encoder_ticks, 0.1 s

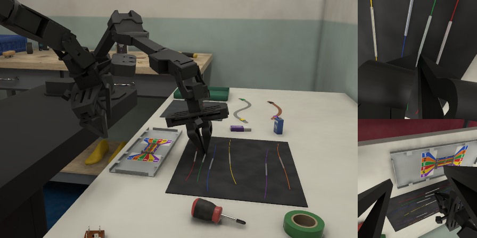R joints 58 13 106 0 34 46, 314 -61 110, 23 38 -89, -24 91 33, 66. L joints 45 56 46 -11 69 136, 515 64 15, 24 2 -97, -97 4 -24, 2. Camera 595 -742 347, -17 94 -30, 98 18 1
2709,2201,3250,2053,2437,2575,66,2562,2690,2570,1919,2829,3597,2

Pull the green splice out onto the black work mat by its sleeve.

2709,2195,3256,2053,2438,2575,66,2562,2690,2570,1919,2829,3597,0
